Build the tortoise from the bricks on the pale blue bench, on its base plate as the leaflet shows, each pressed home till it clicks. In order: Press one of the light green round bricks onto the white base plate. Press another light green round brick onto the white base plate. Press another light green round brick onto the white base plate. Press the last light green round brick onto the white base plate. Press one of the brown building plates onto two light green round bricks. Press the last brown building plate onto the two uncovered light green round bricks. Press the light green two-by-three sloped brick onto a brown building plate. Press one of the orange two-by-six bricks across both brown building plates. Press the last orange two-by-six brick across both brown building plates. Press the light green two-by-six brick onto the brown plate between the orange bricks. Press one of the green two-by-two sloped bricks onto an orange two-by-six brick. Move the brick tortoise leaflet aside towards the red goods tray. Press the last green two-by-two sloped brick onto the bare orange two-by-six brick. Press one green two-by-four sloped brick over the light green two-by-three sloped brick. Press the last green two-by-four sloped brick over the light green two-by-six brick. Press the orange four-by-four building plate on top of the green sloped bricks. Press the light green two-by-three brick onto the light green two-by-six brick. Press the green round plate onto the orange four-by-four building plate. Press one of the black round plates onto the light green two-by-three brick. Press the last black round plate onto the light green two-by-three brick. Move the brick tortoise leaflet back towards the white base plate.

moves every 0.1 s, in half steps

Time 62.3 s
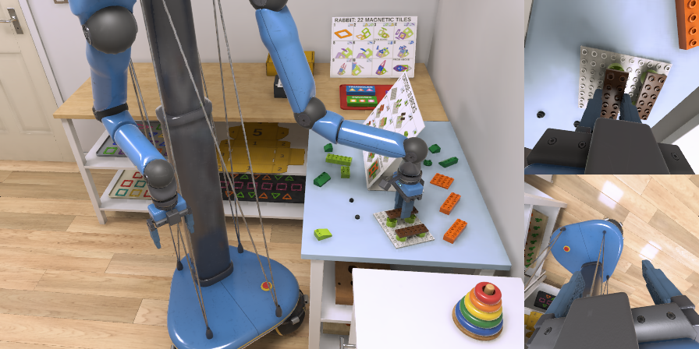C538 R429730471500600500417500444094e383657535 L602741501500600499524499403031e532669537

L500512500
L500524500
L501522499
L501516499500502500500
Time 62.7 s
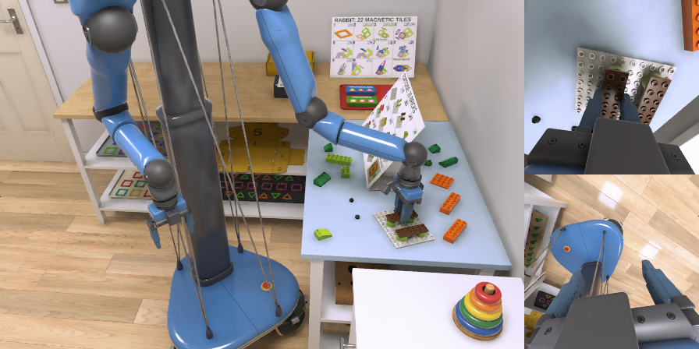C538 R429730471500600500417500444094e383657535 L602746501500600499524499403031e533669537

L499522501501502501500
L499532501501500501500
L496534502
hold
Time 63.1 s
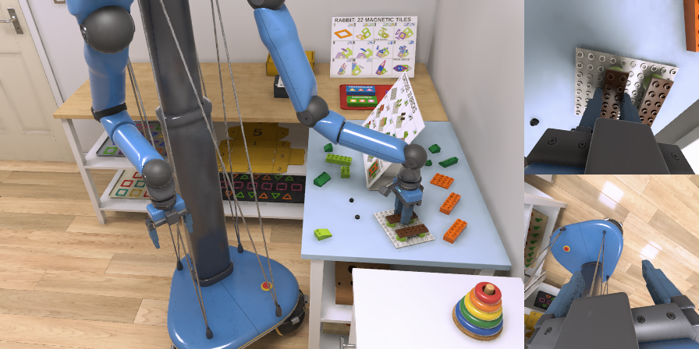C538 R428730472501600500417500444094e383657535 L602747501500600500524500403031e535668536

hold
L497516503
L499504501500500500510
L499500501500500500508
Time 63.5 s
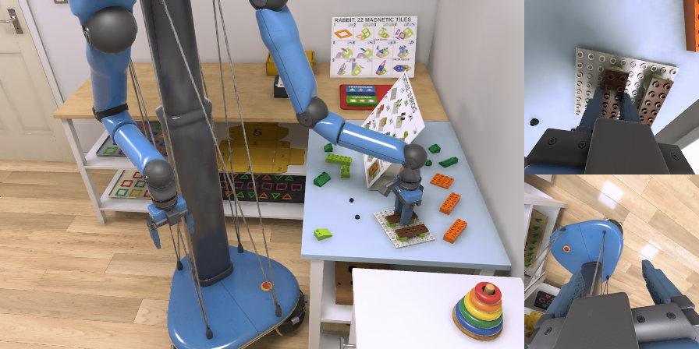C538 R429730471500600500417500444094e383657535 L602747501500600500524500403031e533669536

hold
hold
L497492500
L491470497
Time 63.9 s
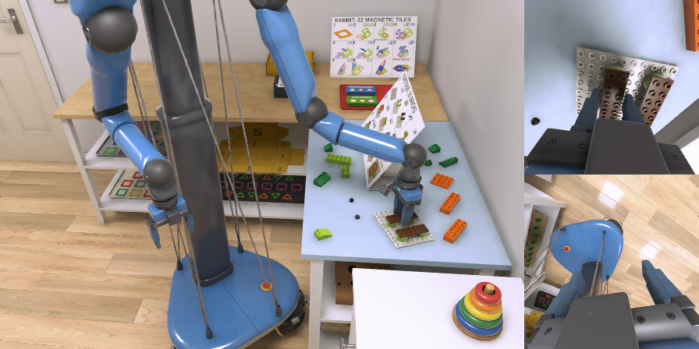C538 R429730471500600500417500444094e383657535 L602745501500600500524500403039e533669537

L479452497500500500511
L446466491499498499500
L412488483499496499500
L393498480500494500500
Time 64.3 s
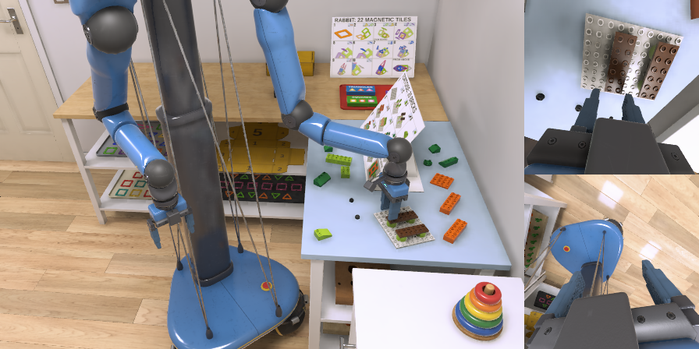C538 R429730471500600500417500444094e383657535 L591740499501600499525499403039e522672541

L392498481500494500500
L392498481499494501500
L393498483499492501500
L393498483500492503500
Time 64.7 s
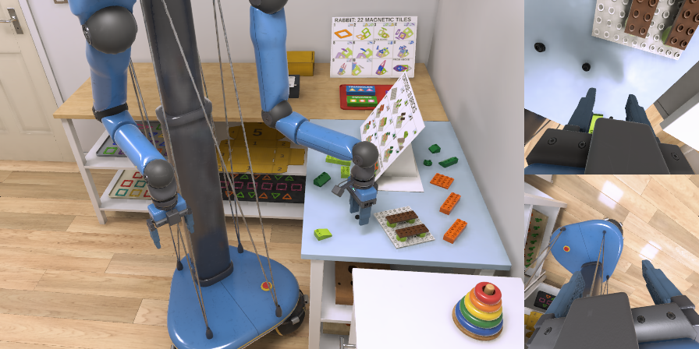C538 R429730471500600500417500444094e383657535 L564739494501600499531499405050e507674549

L395498481500492503500
L397498481500492503500
L403502484500492500500
L425514487500494500500
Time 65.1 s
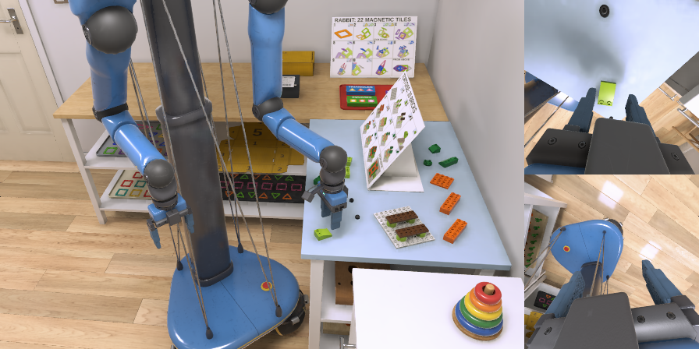C538 R429730471500600500417500444094e383657535 L543739491501600500536499407050e500674558

L449522491
L474516495500498503500
hold
L500500497499500501500
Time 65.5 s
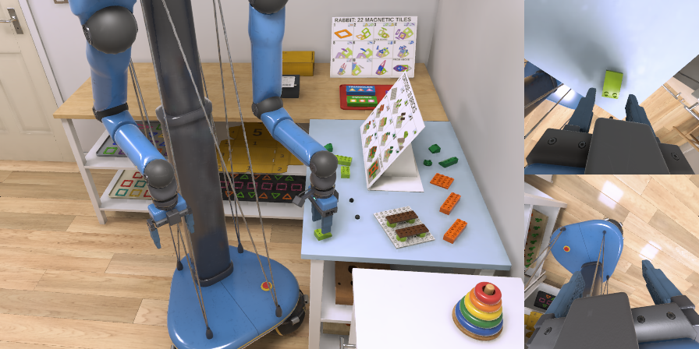C538 R429730471500600500417500444094e383657535 L538742490500600500538500407050e500674560

hold
L500504500
L500528500
L500548500
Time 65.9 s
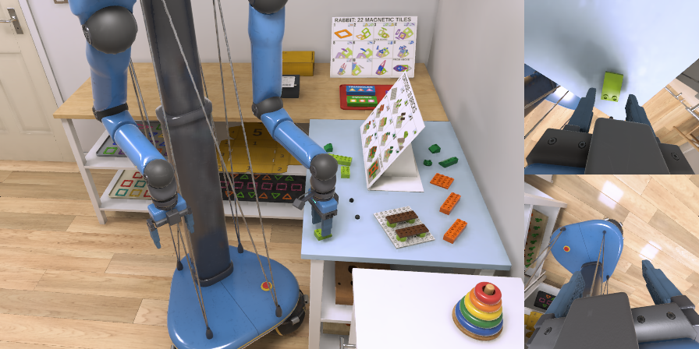C538 R429730471500600500417500444094e383657535 L538744490500600499537500407050e500674560

L500546500
L500532500
L500516500
hold
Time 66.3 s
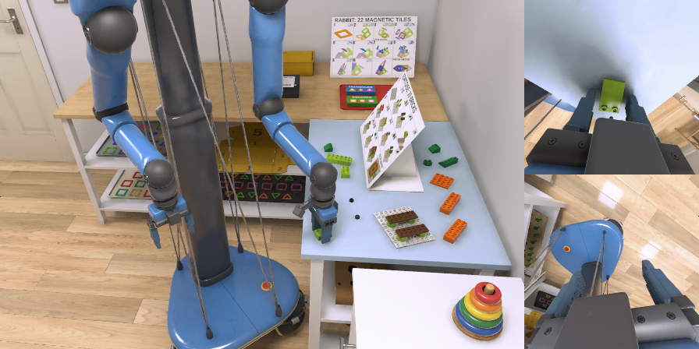C538 R429730471500600500417500444094e383657535 L538752490500600500537500407050e501674558

hold
L500498500500500500460
L500500500500500500460
L500500500500500500460
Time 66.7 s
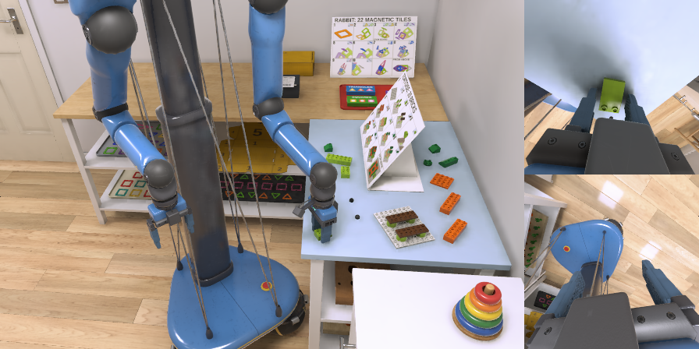C538 R429730471500600500417500444094e383657535 L538752490500600499537500407040e501674558

L500500500500500500460
L500498500500500500467
hold
L500494500
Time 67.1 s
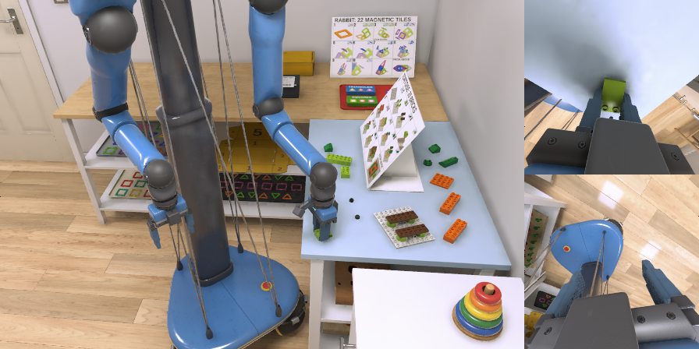C538 R429730471500600500417500444094e383657535 L538752490500600499537500407030e501674558

L503472500500504500500
L511450500500508500500
L528452499500520500500
L547468497500532500500
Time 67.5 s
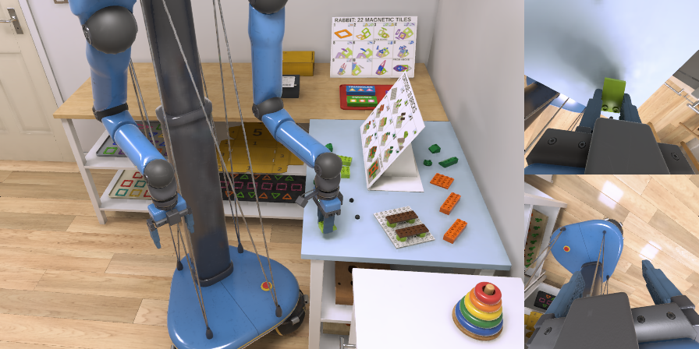C538 R429730471500600500417500444094e383657535 L542743490500600499527499404030e500674558

L554482495500538500500
L552490497501538499500
L552492497501538499500
L552494497500538500500
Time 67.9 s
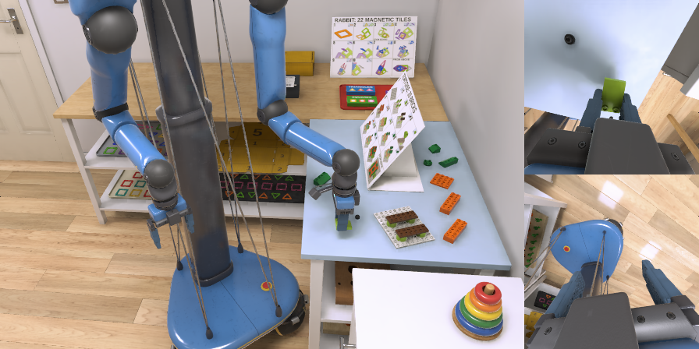C538 R429730471500600500417500444094e383657535 L554740489500600499498499400030e504674552

L554494498500538500500
L554494498501538499500
L552494497501538499500
L552494497500538500500
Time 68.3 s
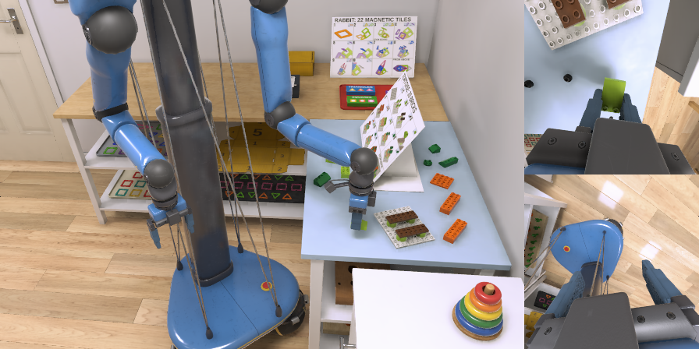C538 R429730471500600500417500444094e383657535 L564739488500600500473500404030e509674546

L552494497500538500500
L552494497500538500500
L552494497500538500500
L552494497499538499500
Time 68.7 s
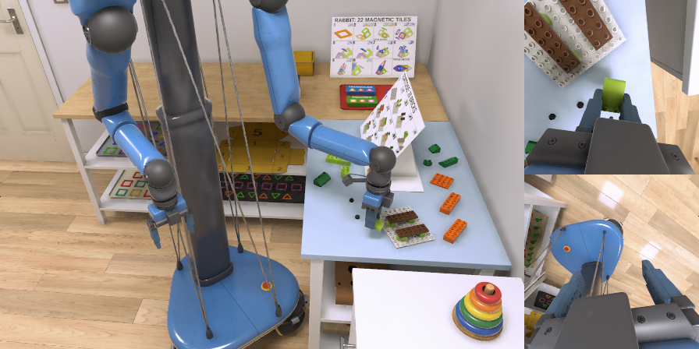C538 R429730471500600500417500444094e383657535 L577738487499600500443499418030e517673540

L552494497500538497500
L552494497501536499500
L552492497500538500500
L552492497500538500500
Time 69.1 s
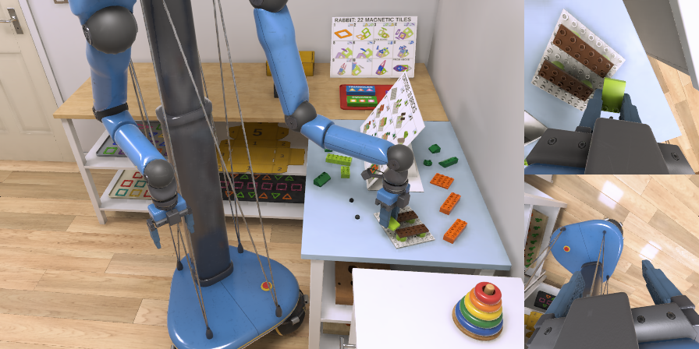C538 R429730471500600500417500444094e383657535 L589737487499600500422499438030e525671536

L552494497500538500500
L552496497500538500500
L552498497500538500500
L551500498500536497500
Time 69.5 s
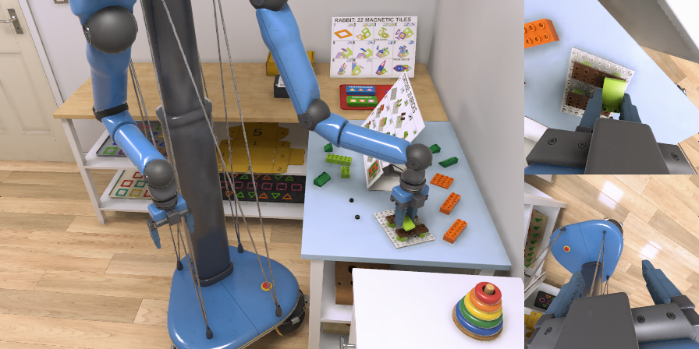C538 R429730471500600500417500444094e383657535 L600736486499600500407499462030e534667531

L541510497500530497500
L530520498500522500500
L517516499500512500500
hold
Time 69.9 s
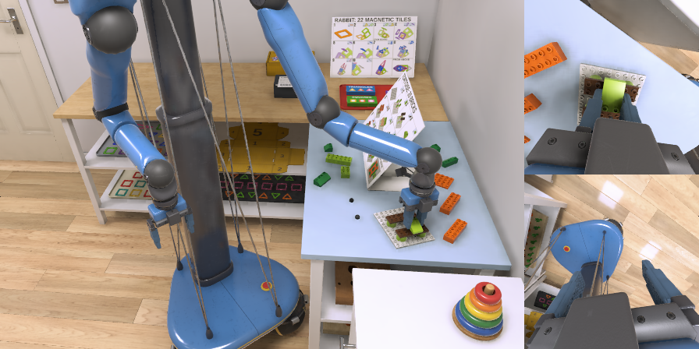C538 R429730471500600500417500444094e383657535 L606740485499600500403500476030e541664528

L500500500
L500500500
hold
hold
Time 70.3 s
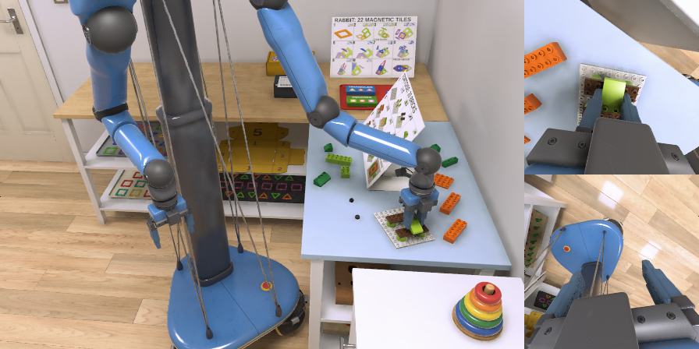C538 R429730471500600500417500444094e383657535 L606740485500600500403500476030e541664528

L500508500
L500518500500502500500
L500516500
L501512499
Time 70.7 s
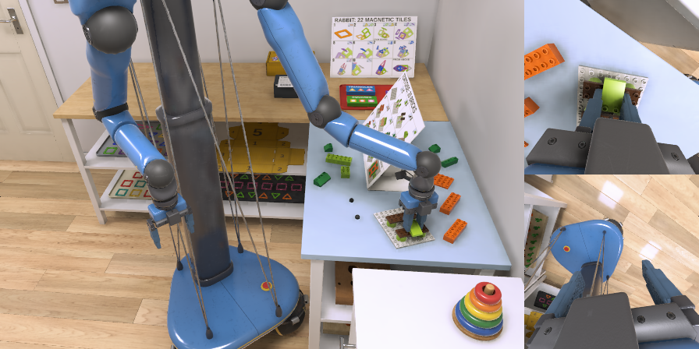C538 R429730471500600500417500444094e383657535 L606743485500600500403500477030e541663527

L500518500
L499524501501500501500
L499524501
L497522503
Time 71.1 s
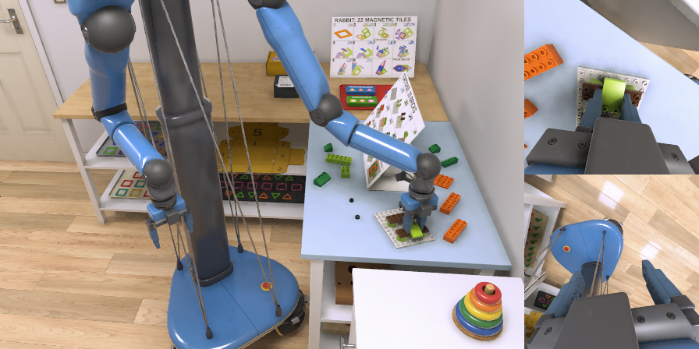C538 R429730472500600500417500444094e383657535 L606744485500600500403500476030e543662526

hold
hold
L499512501
L499502501500500500510
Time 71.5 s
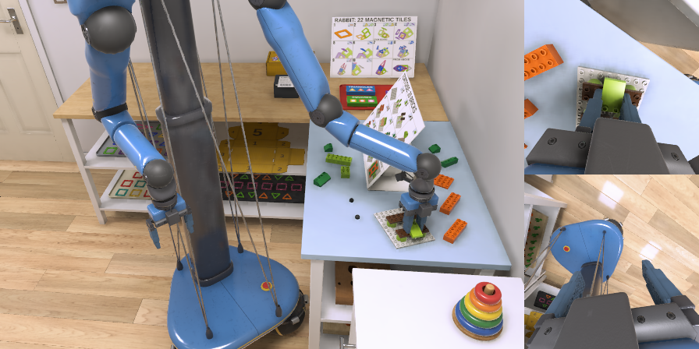C538 R429730471500600500417500444094e383657535 L606744485500600500403500476030e543662526

L499500501500500500509
hold
hold
hold
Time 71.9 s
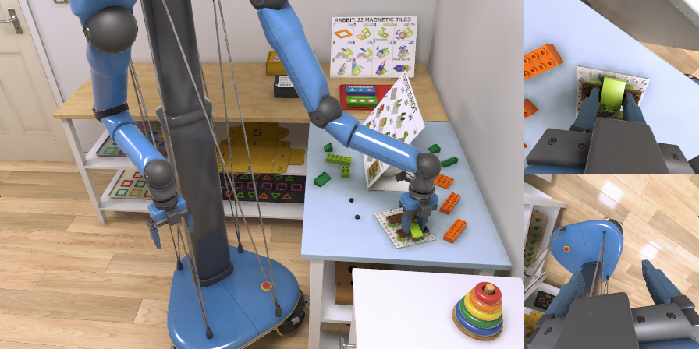C538 R429730471500600500417500444094e383657535 L606744485500600500403500477039e542663527

hold
L500494500
L504472501500504500500
L510448501500508500511
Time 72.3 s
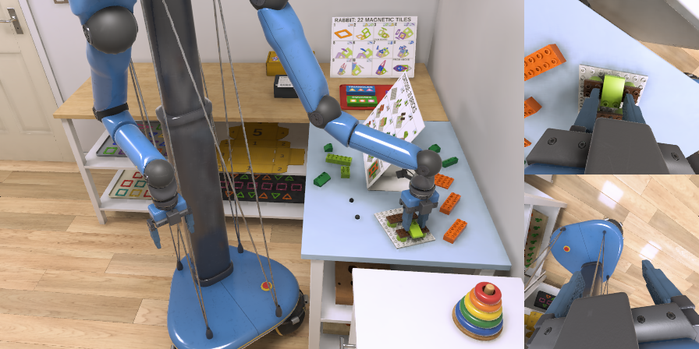C538 R429730471500600500417500444094e383657535 L607740486500600500402500478039e541663528

L526442502500520500500
L538448503500530500500
L544456505500536500500
L545462504500536500500
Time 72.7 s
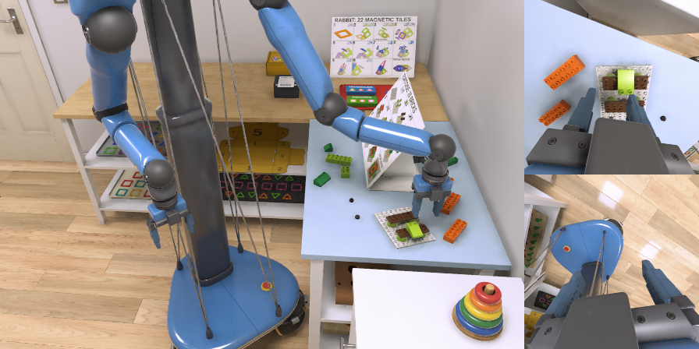C538 R429730471500600500417500444094e383657535 L615729486500600500400500501050e546661527

L545466504500536500500
L544466505500536500500
L544466505500536500500
L543466504500536500500
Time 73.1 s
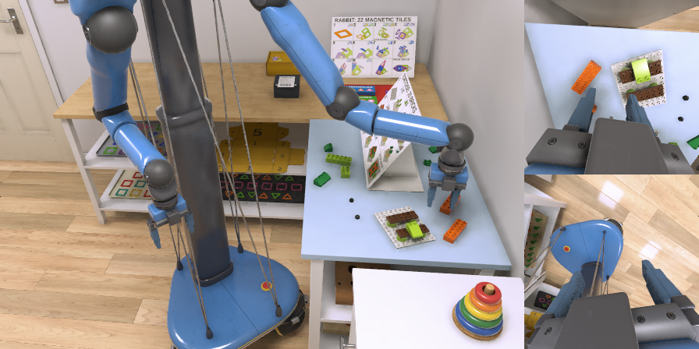C538 R429730471500600500417500444094e383657535 L625722487500600500404500529050e554655525

L544466505500536500500
L544466505500536500500
L545466504500538500500
L544466503500536500500
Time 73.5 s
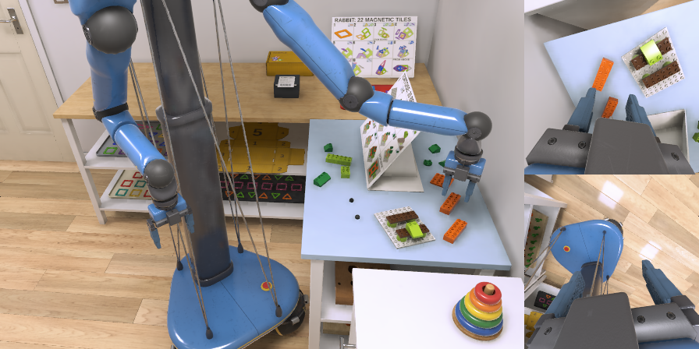C538 R429730471500600500417500444094e383657535 L635714488500600500416500554050e562648523

L543468504500534500500
L537472504500532500500
L523482502500520500500
hold
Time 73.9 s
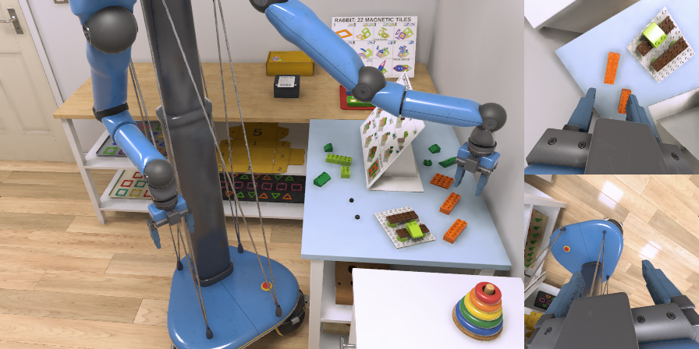C538 R429730471500600500417500444094e383657535 L641709489499600500428499569050e569640522

hold
hold
R500502500 L500502500
R500512500e500514500 L500512500e497516500
R500528500e500530500 L500526500e497532500
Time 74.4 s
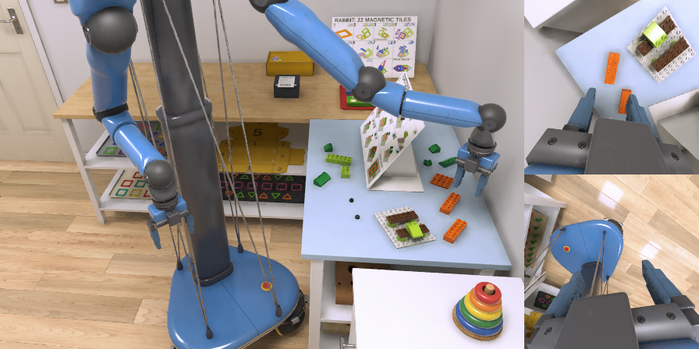C538 R429731471500600500417500444094e383658535 L641711489500600500427500569050e569641522

R500540500e500540500 L499540501e499542501
R500548500e501542499 L501548501e500540500
R500552500e501542499 L500552500e501540499
R500546500e500542500 L500546500e500540500
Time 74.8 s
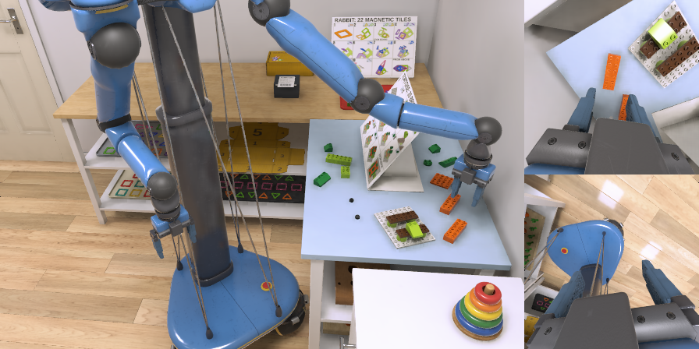C538 R429742471500600500417500444094e384667535 L641721489499600500427499569050e569650522

R500540500e500540500 L501538499e499542499
R500540500e500542500 L500540500e500542500
R499540501e500540500 L500540500e499542499
R499540501e500540500 L500540500e500542500
